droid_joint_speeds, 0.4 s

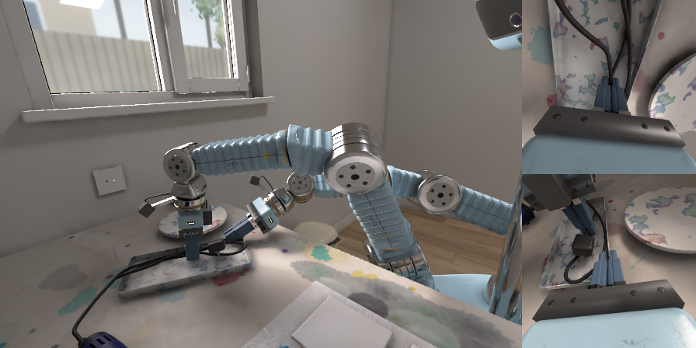R joints -81 78 5 36 33 31 133, 82 612 22, -26 85 -45, 95 30 0, 6. L joints -2 -22 -74 81 -25 77 -150, 15 693 21, 5 12 -99, 95 29 9, 6. Torso joints 254. Camera -481 493 348, 96 5 -28, 3 -100 -7

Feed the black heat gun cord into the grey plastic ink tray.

[0.00, 0.00, 0.00, 0.00, 0.00, 0.00, 0.00, 0.93, 0.05, -0.03, 0.07, 0.04, -0.05, -0.08, -0.06, 0.95, 0.000]
